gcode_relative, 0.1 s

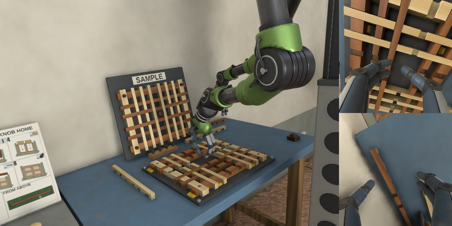R 610 -398 90, 0 0 -100, -91 41 0, 90, tips 0 -54 146, 12 53 147, -12 53 147. L 329 136 76, -4 -1 -100, 100 6 -4, 22, tips 0 20 145, 12 -19 146, -12 -19 146. Base. Camera -251 863 494, 70 -67 -25, -70 -70 -8

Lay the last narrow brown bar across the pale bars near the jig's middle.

T1 G91 G1 X0.0 Y0.0 Z0.0 A0.0 B0.0 C0.0 S89.9
T2 G91 G1 X8.5 Y12.0 Z0.3 A0.4 B0.1 C3.9 S23.9
